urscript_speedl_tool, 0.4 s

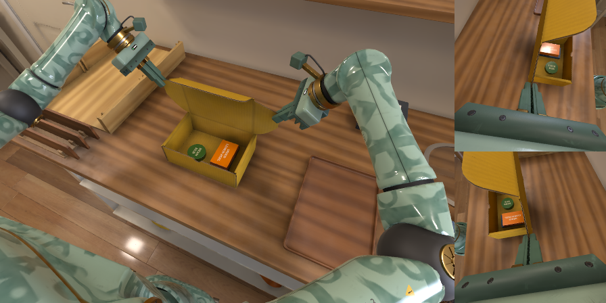R 117 420 405, -51 80 31, 40 -10 91, 2. L -199 418 549, 58 79 -18, -42 10 -90, 2. Base. Camera 605, -2 81 58, 100 3 0

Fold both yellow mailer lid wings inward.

speedl(in_tool([0.017, -0.066, 0.011, -0.62, -0.01, 0.93]), a=5) # right
rq_move(255) # right
speedl(in_tool([0.017, 0.065, 0.010, 0.62, -0.03, -0.94]), a=5) # left
rq_move(255) # left
set_base([0.000, 0.000, 0.000])
